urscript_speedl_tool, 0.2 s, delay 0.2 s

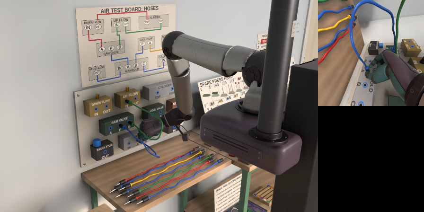R -76 646 1307, -54 69 48, -75 -14 -65, 7, tips 19 32 124, 16 62 126, 6 45 63, -10 43 56, -22 42 51. Base. Camera 1604, 0 35 94, 100 0 0

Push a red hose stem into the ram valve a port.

speedl(in_tool([0.158, -0.012, -0.168, 0.00, 0.00, 0.00]), a=5)
rq_move(227)
set_thumb([-0.006, 0.004, -0.001])
set_index([-0.001, -0.005, 0.001])
set_middle([0.000, 0.004, 0.006])
set_ring([0.000, -0.004, 0.009])
set_little([0.000, -0.009, 0.014])
set_base([0.000, 0.000, 0.00])
